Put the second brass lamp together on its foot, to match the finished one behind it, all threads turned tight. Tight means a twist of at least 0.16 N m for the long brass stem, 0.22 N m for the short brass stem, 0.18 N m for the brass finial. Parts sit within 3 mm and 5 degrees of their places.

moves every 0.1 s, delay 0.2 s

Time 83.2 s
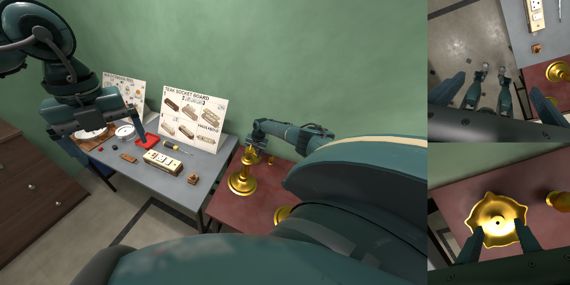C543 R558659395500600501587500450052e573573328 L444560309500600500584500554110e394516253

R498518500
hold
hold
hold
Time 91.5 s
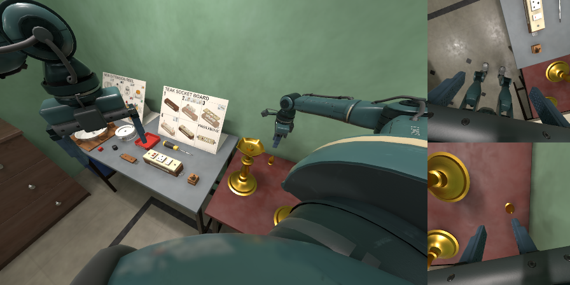C543 R576624381500600501529499596044e603546315 L444560309500600500584500554110e394516253

R509543506501490500500
R503534503501493500500
R501519501500496500500
hold
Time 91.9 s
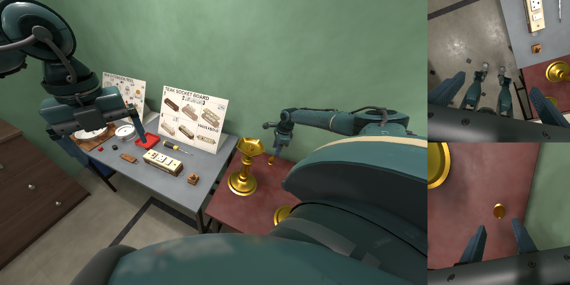C543 R583642386500600501512499599044e597555319 L444560309500600500584500554110e394516253

hold
hold
hold
R499511500500500500506
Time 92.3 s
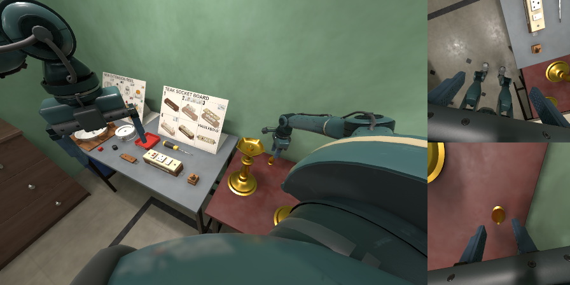C543 R583647386500600501508499600044e595558320 L444560309500600500584500554110e394516253

R499523500
R499533499
R500535500
R500531500
